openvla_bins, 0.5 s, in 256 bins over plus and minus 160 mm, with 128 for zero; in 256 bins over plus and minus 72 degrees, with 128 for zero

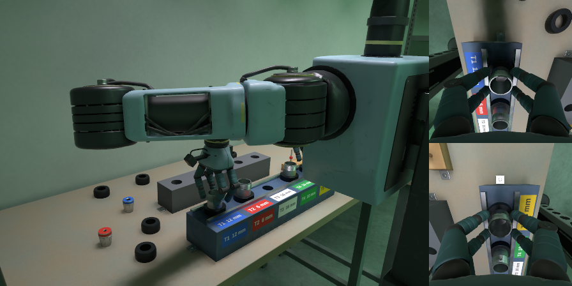R 316 52 1058, -2 95 31, 66 24 -71, 33, tips 19 -25 131, 19 24 131, -19 25 131, -19 -25 131. L 2 131 790, -2 95 31, -66 -24 71, 33, tips 19 25 130, 19 -25 131, -19 -25 131, -19 25 130. Base. Camera 490, 2 -95 -31

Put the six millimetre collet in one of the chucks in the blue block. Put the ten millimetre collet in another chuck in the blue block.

157 100 147 128 135 130 86 128 127 128 128 129 128 128 130 128 128 127 128 90 107 118 128 128 128 85 128 130 128 128 127 128 128 127 128 128 129 128 128 128 128
